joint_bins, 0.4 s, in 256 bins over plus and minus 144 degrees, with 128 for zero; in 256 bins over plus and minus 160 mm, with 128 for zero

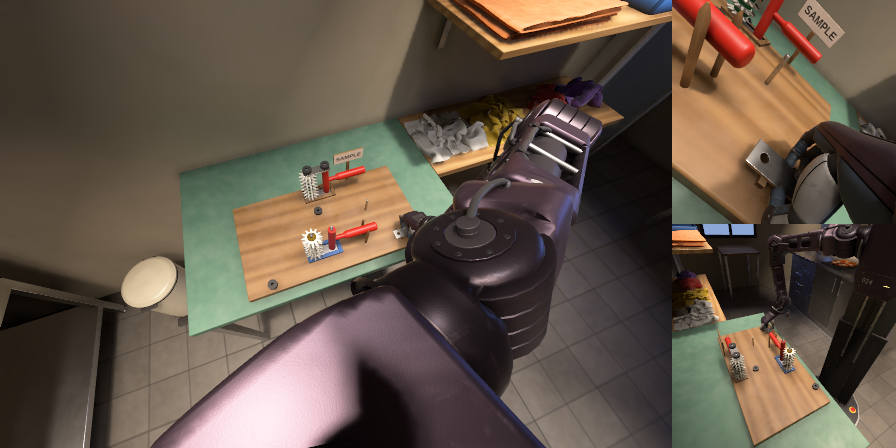R joints 55 80 -141 102 -42 -45 155, 223 -432 23, 0 0 -100, 94 -34 0, 14, tips 14 20 90, 14 57 91, 5 37 60, -8 34 53, -17 33 48. Torso joints 808. Base. Head -39 62. Camera 100 -45 710, 37 -30 -88, -64 -77 0

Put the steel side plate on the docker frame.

127 135 135 135 132 131 117 0 129 130 129 128 127 129 128 128 125 128 128 126 128 128 126 128 128 128 128 128 128
